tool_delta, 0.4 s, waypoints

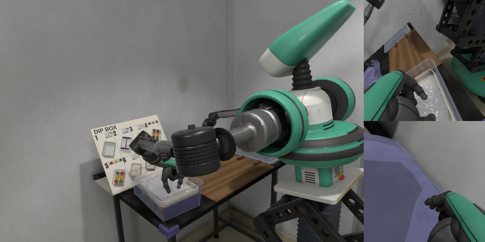R 70 534 1484, -2 100 1, -88 -2 48, 96, tips 15 -8 124, 21 106 124, 4 106 126, -12 107 122, -28 103 103. L -54 456 837, 1 100 -1, -77 0 -64, 17, tips 15 -25 124, 15 -69 125, 6 -44 73, -10 -40 66, -22 -39 59. Base. Camera 1341, -1 24 97, 100 5 0

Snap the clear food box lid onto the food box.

R500501440500500500500t500496499i500500500m500500500r500499500l500501499 L501500456500500500499t500500500i500500500m500501501r500500501l501500501 B500500500
